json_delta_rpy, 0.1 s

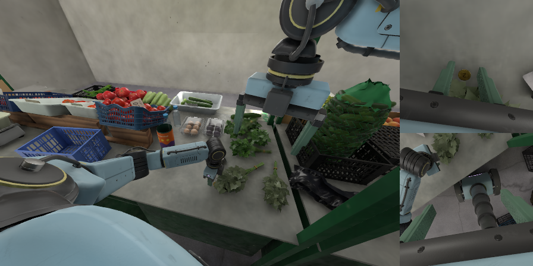R 353 56 425, 0 0 -100, 0 -100 0, 110. L 427 205 29, -2 0 -100, 99 15 -2, 38. Camera 92 48 613, 65 44 -63, 56 -83 0

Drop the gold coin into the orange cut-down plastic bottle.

{}
